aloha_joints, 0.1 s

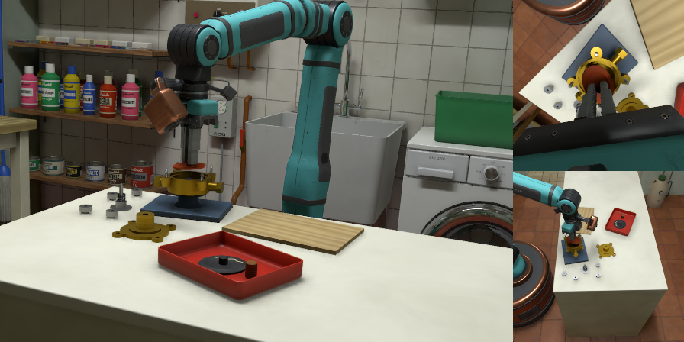R joints 1 -12 114 0 78 11, 528 -10 112, 0 0 -100, 22 98 0, 9. Camera 1495 763 351, -83 -52 -21, -54 84 6
[0.021, -0.209, 1.997, -0.002, 1.353, 0.199, 0.08]

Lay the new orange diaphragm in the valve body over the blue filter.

[0.021, -0.205, 2.023, -0.002, 1.323, 0.200, 0.07]
